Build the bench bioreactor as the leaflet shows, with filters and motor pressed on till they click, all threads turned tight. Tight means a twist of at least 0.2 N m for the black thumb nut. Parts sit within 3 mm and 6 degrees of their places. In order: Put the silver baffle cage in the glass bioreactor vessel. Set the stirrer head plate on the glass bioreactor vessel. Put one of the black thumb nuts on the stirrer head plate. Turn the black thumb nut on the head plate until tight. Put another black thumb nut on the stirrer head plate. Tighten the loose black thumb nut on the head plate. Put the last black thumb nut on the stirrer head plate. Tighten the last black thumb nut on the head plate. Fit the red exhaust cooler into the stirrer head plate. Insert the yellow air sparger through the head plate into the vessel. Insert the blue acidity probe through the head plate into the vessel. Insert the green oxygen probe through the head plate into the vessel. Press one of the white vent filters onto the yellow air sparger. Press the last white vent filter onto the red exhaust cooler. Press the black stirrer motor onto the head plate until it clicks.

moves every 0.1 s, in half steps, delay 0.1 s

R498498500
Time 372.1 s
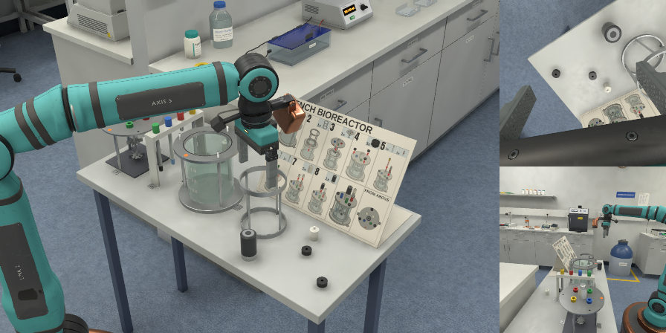C533 R500686534500600500449500586110

R499500510
R501502524500502500476
R501514550500506500500
R504530578500512500500
R505546602500516500500
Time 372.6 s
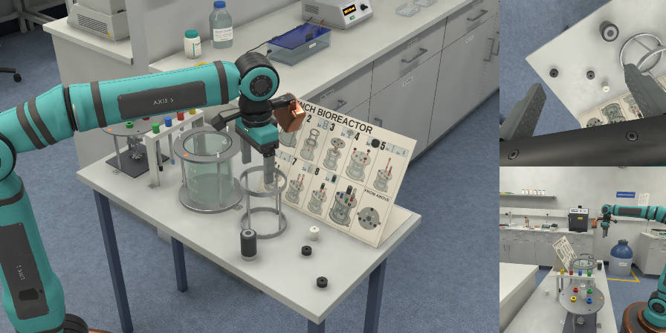C533 R501687537500600500450500587086

R507560620500520500500
R508568626500522500500
R508574630502526500500
R508576628502526498500
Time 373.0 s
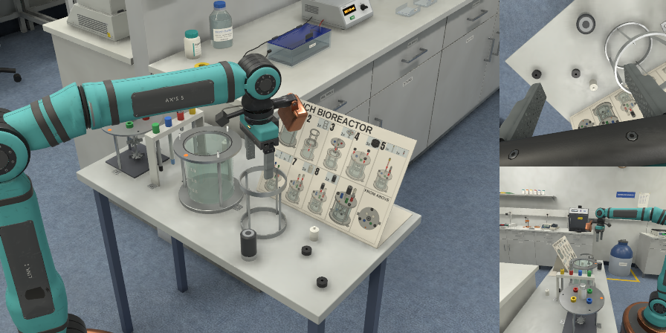C533 R502695554500600499459500591086

R508580626502526498500
R507582616502522500500
R505586602502520500500
R504578576502514500500
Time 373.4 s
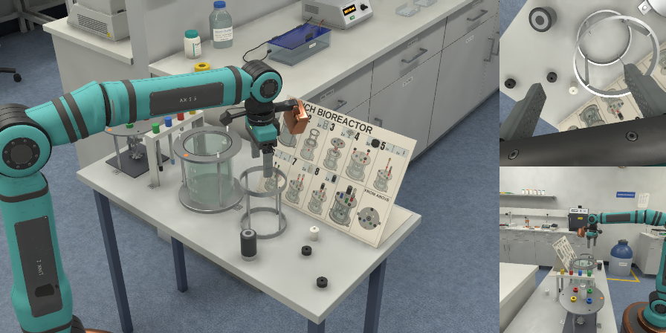C533 R503708574500600499472501596086

R501566546
R500544520
R499524506500502500500
hold
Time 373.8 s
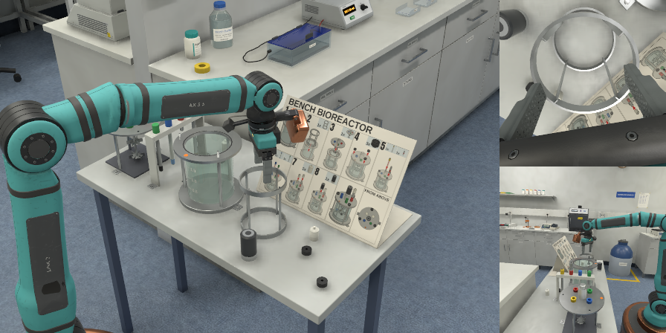C533 R504719584500600500477500597086

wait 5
R498496498
hold
hold
hold
R498498498
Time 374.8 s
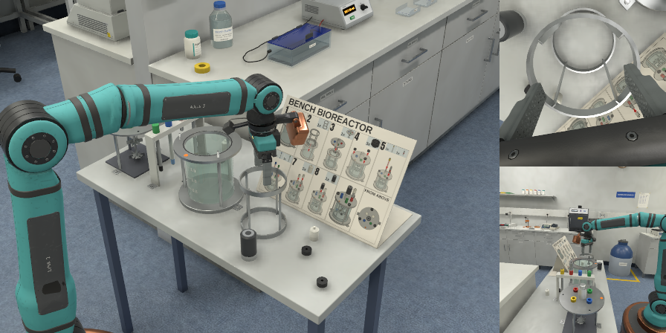C533 R504721584500600500478500598086

R498508498
R498518498
R498530500
R498534500
R498530500
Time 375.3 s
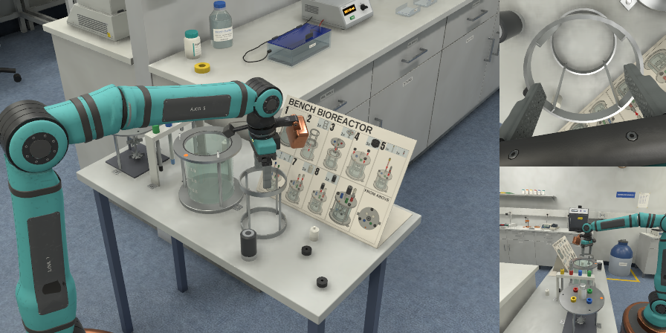C533 R504724584500600500478500598086

R498522498
hold
R498506498502500500524
hold
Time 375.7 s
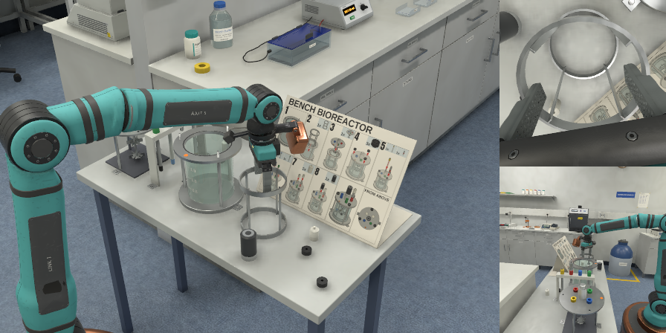C533 R504727584500600500478500598087

R498498500
hold
R498496500
hold
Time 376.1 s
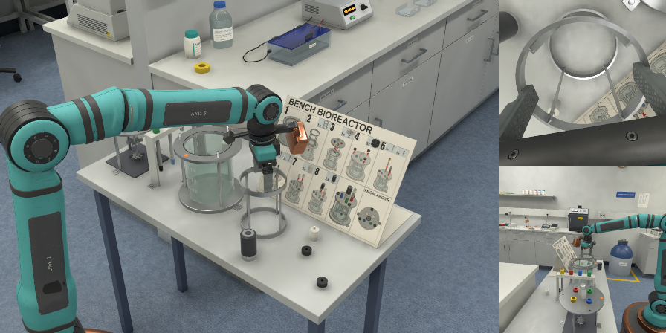C533 R504728584500600500478500598104

hold
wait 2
R500480498
R500460498
R498428500
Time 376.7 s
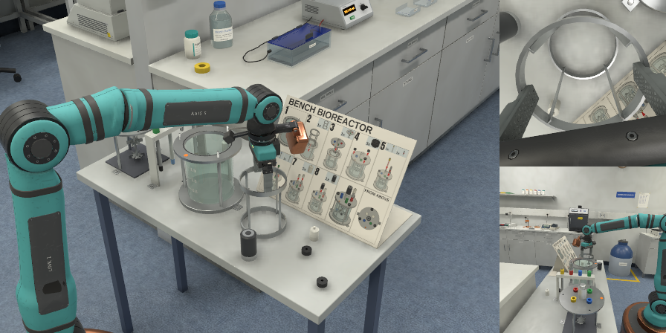C533 R504727584500600500478500598104

R496402500
R494378505
R491364507500498500500
R485358512
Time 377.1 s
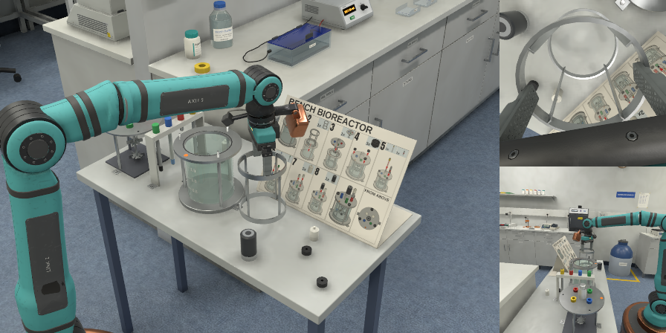C533 R503712584500600500478500598104

R480358516
R471360525500498498500
R461366534
R449376548500498500500
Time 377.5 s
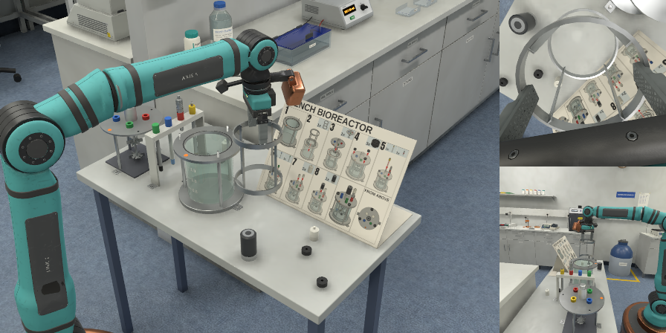C533 R500690587500600500477500597104

R436390561500498500500
R422416575
R411442586500496500500
R401470593
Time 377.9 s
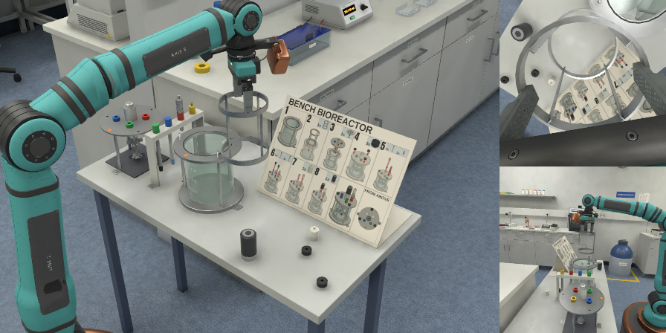C533 R490674597500600500476500597104

R400492595
R400508595
R403516591
R418524575500498500500
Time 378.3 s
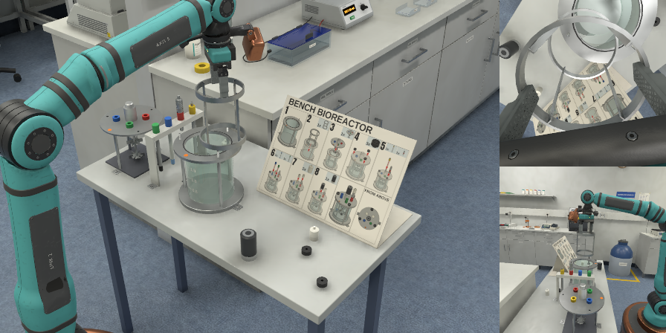C533 R475673612500600500475501597104

R438528557
R461534534
R482534516
R492524503
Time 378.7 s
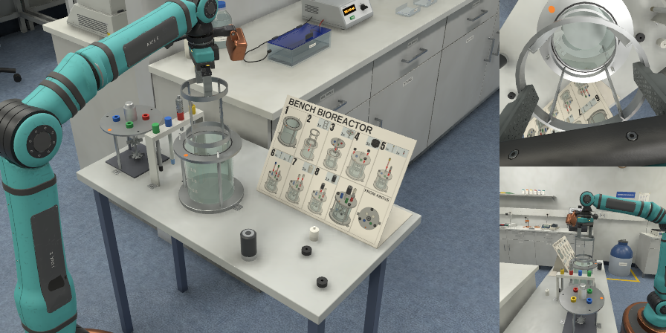C533 R465677621501600499474501596104

R498512498
hold
hold
hold
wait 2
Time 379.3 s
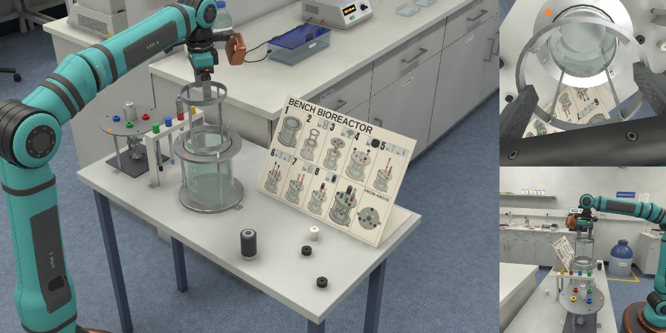C533 R465680622500600499474501596104

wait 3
R500498498
R502500498
R502506498
R500512496
R500514496
R500514496
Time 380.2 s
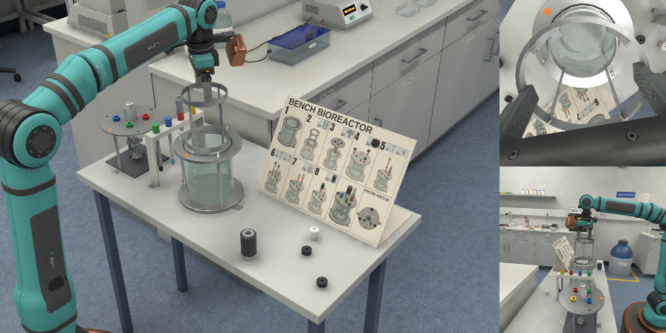C533 R465681622500600499474501596104

R500508498
R500504498
hold
hold
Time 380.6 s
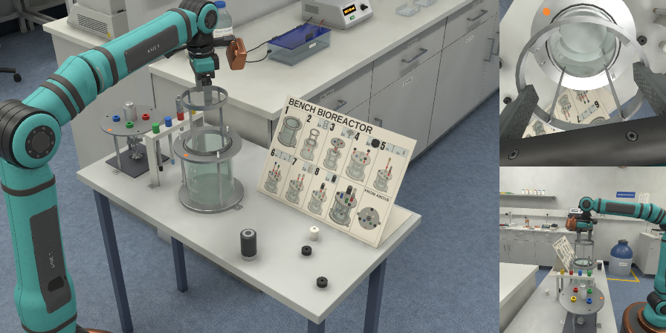C533 R465684622500600499474501596104

hold
hold
R498512496
R498532496
R498562498
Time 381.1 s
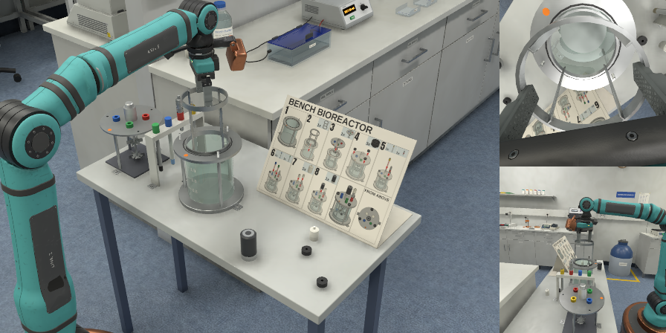C533 R465685622500600500474501596104

R500586498
R500602498
R500610498
R498612496
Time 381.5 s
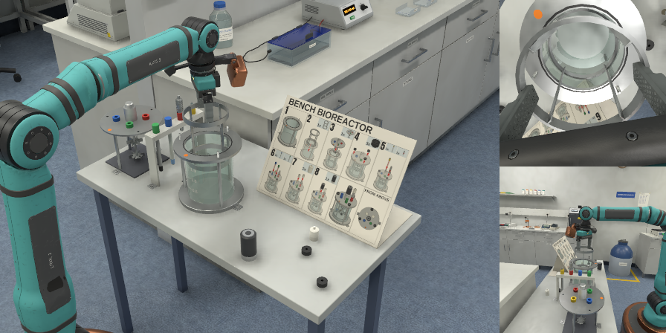C533 R465699622500600500474501596104

R498612498
R498598496
R500582498
R500560496
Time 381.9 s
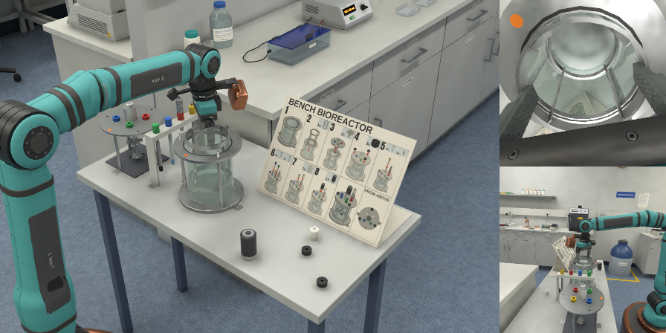C533 R465716622500600499474501596104

R500542498
hold
R498508498
hold
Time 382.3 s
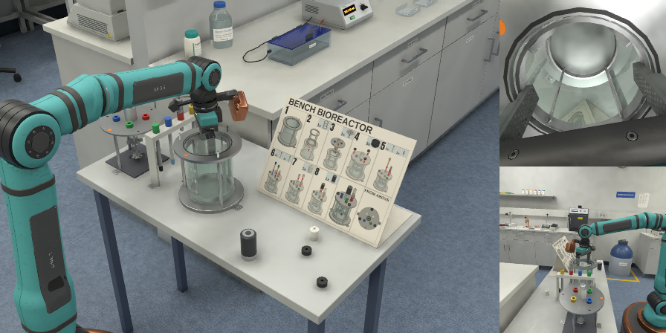C533 R465724622500600500474501596104

hold
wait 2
R500498498500502500490
R500498498500502500490
R500498498500500500490
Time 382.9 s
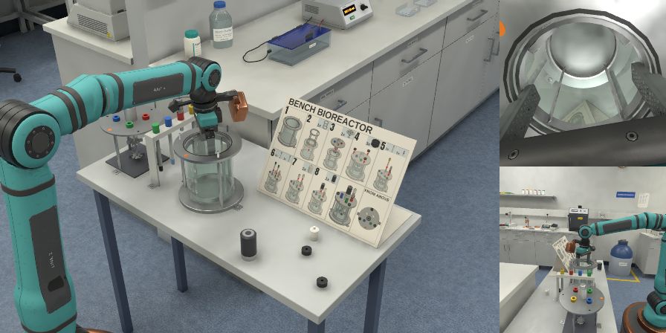C533 R465724622500600500474500597094

R500498498500500500492
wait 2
R500496496
R500482496
R500464496
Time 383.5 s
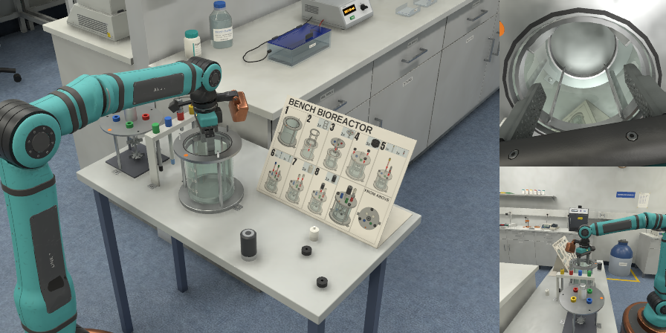C533 R465724622500600500474501597086

R498438498502498500500
R498420500502496498472
R479416512503490494500
R457422527505482487500
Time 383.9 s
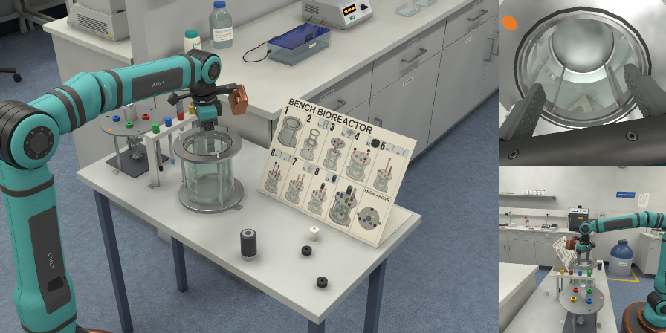C533 R465717622500600500474500596078

R425442548508472479500
R400458565511462473500
R384476577515456468500
R376484584519450468500
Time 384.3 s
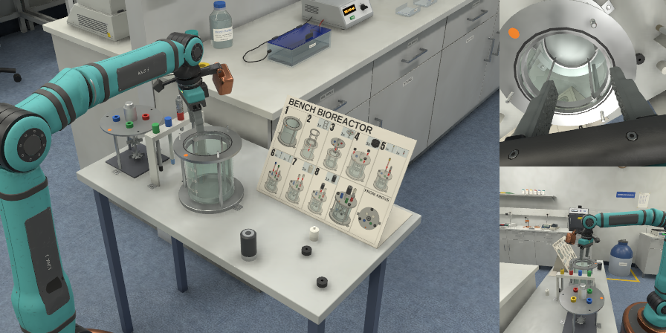C533 R456706628509599504462500592058

R373488586523446467500
R371490588527444467500
R369490591531442469500
R369492591533444470500
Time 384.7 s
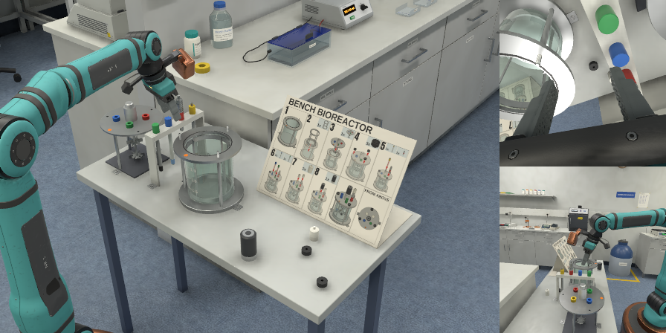C533 R437704641524595519438500578058

R367494591533444474500
R367498593532448478500
R377506590530454483500
R390514584527462487500
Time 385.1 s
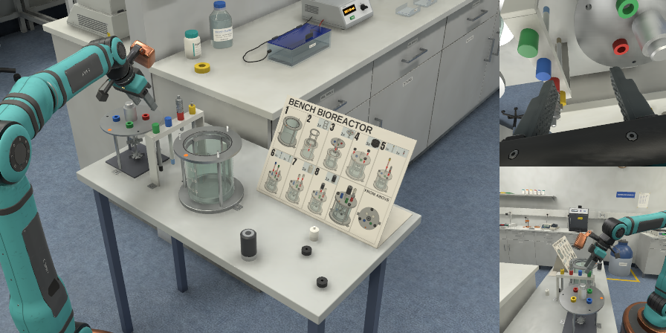C533 R416704656529586542417501556058

R423524567519472492500
R455532547513482495500
R481528526
hold
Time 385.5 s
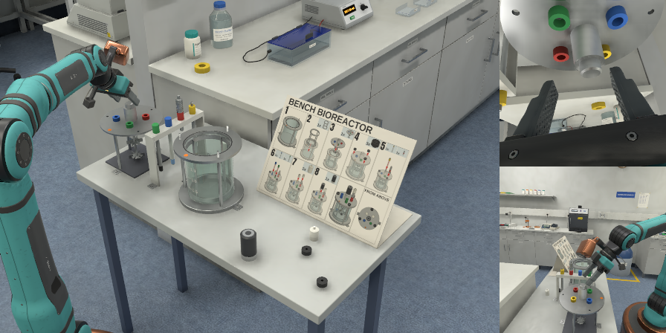C533 R402707667526579556409501541058

hold
hold
hold
hold
hold
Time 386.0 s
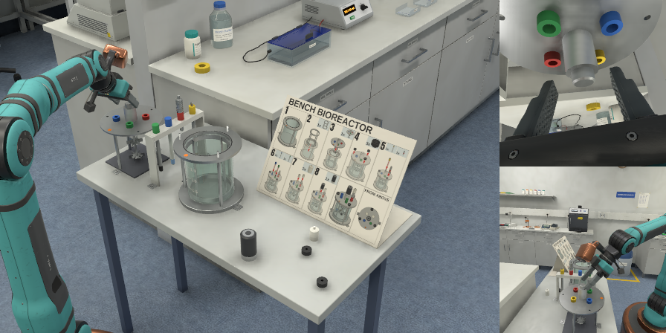C533 R401709669525577558408500539058

hold
R502496498
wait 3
R500512502
R503526506
R505542513
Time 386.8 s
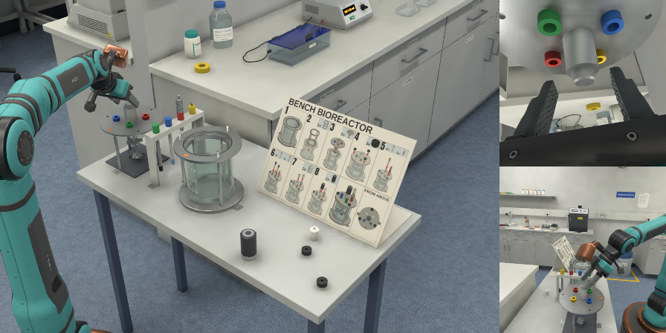C533 R402709669525577558408500539058

R506546517
R506540515
R503530512
R502518504
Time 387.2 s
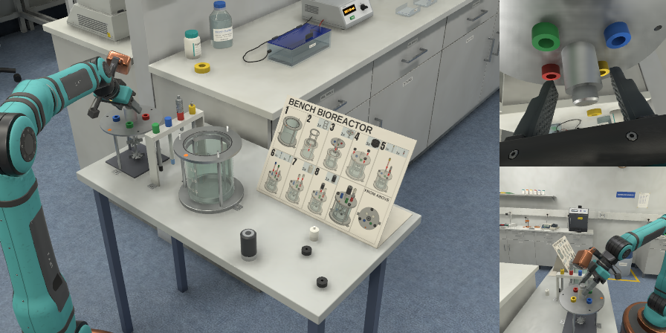C533 R402716672525577558408500540058

hold
R500500498
R500496498500500500460
R500496498500500500460
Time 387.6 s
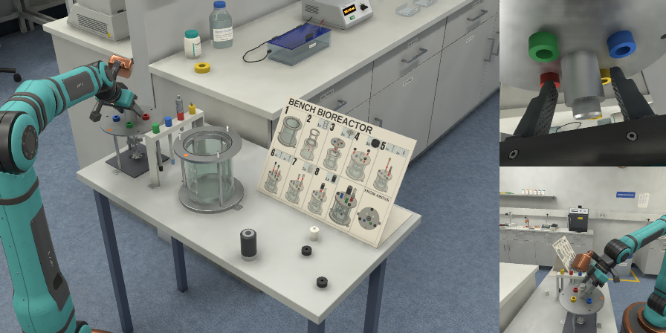C533 R403719673525578558408500539058

R500496498500500500460
R500496498500500500462
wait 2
R500480498
R500458498
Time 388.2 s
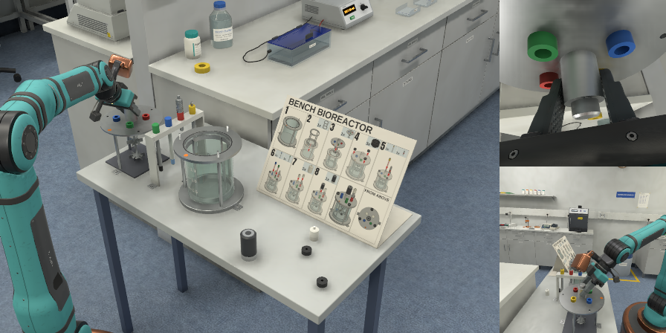C533 R403719673525578558408500540038

R502422496
R503384492
R508350483
R516340478
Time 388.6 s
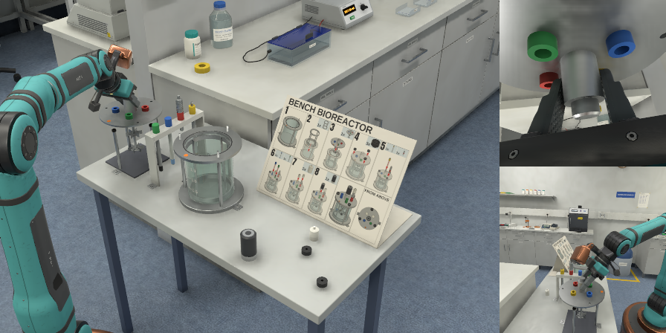C533 R403709673525578557408500540038

R525340473
R537346466
R552354456
R564364445
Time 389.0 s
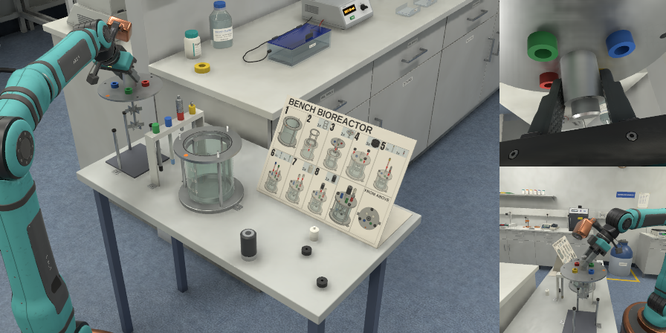C533 R408686669525578557408500539038

R579380433
R590396424
R601416415
R607434410
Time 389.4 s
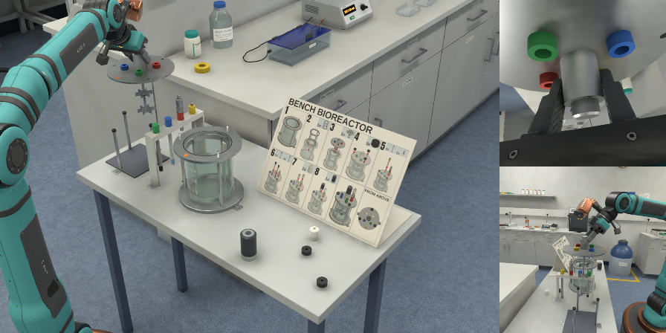C533 R420669659524578557408500539038

R613454407
R616468405
R618482403
R618492403
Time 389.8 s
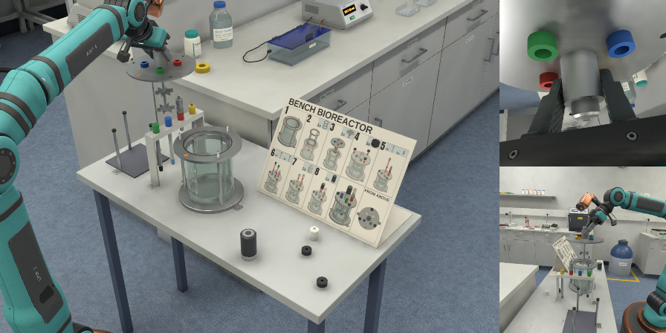C533 R438663646524578558408500539038

R618504401
R614516403
R605536412
R589558426
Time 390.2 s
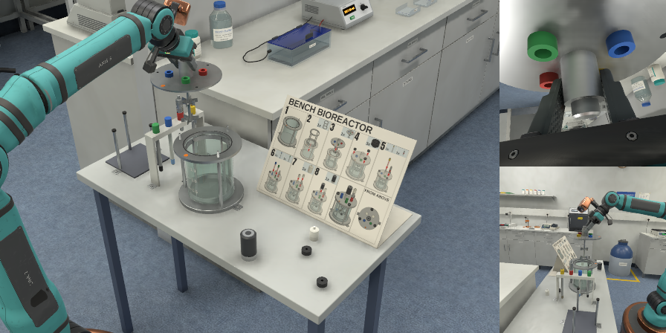C533 R456665631524578558408500539038

R559582447
R531600469
R510610485
R501616492
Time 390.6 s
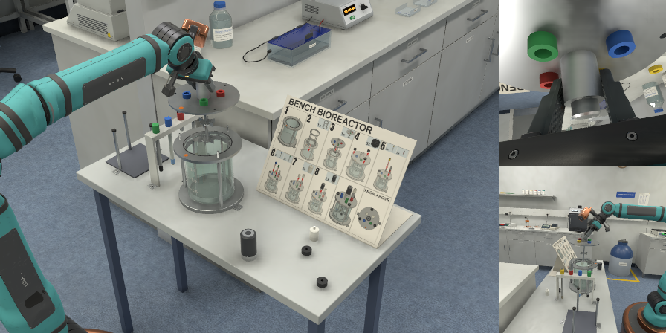C533 R466678624525578558408500539038

R497614494
R496608496
R496588496
R498566496
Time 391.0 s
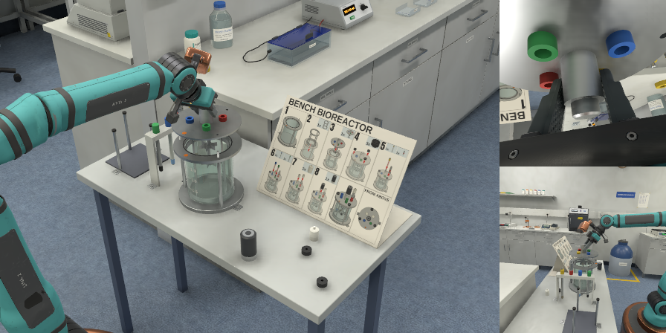C533 R466697624525578558408500540038

R497536494
R497514494
hold
hold
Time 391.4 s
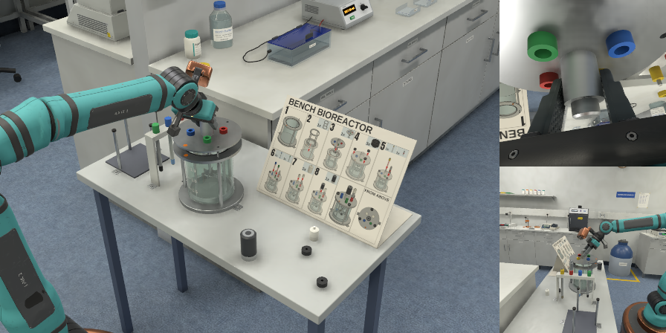C533 R466705623525578558408500539038

R498490496
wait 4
R496488496
hold
hold
R498490496
